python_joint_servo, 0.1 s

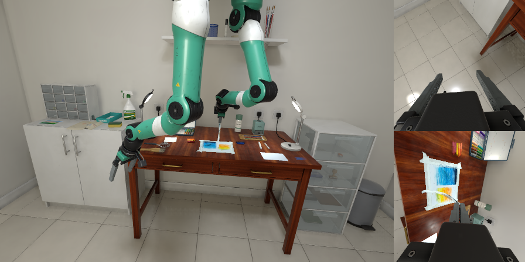R joints 26 -34 119 -35 -51 -38, 162 -395 222, 33 -65 -69, 31 -61 72, 1. L joints 0 -6 75 0 -41 0, 330 200 83, 48 0 -88, 0 -100 0, 80. Torso joints 468. Base. Camera -306 638 517, 50 -81 -31, -85 -53 4
right.servo_j([0.445, -0.591, 2.075, -0.605, -0.886, -0.671])
right.gripper.move(0.001)
left.servo_j([0.000, -0.097, 1.316, 0.001, -0.718, 0.000])
left.gripper.move(0.080)
torso.move(0.468)
base.move(0.000, 0.000, 0.000)

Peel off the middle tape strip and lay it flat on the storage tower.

right.servo_j([0.536, -0.605, 2.177, -0.564, -0.870, -0.796])
right.gripper.move(0.000)
